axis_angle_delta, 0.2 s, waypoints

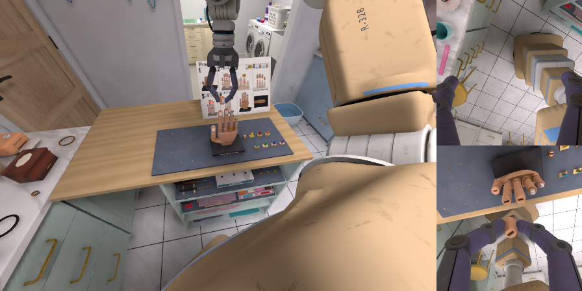R 418 -354 274, -10 10 -99, -71 -70 0, 11, tips 0 -12 146, 0 15 146. L 305 299 336, 0 0 -100, 0 -100 0, 126, tips 0 75 146, 0 -74 147. Base. Head -40 48. Camera 80 -51 536, 51 -43 -74, -65 -76 0

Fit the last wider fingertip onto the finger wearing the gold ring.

right position: -0.7 -2.5 -0.3; rotation: 0.00 0.00 -1.00 14.5; gripper: 0.0; thumb: 0.0 1.2 -0.6; index: 0.0 -1.9 -0.8
left position: 0.0 0.0 0.0; rotation: 0.84 -0.52 0.14 0.1
base: 0.0 0.0 0.0
